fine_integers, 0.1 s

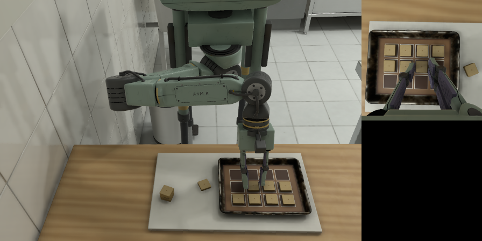R 624 77 44, 37 1 -93, 2 -100 -1, 31. Camera 1178 -46 772, -73 -7 -68, -5 100 -6
62429,7705,4449,-30755,-271,-5912,3129

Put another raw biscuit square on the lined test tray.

62388,6560,6536,-30716,-952,-5834,3132
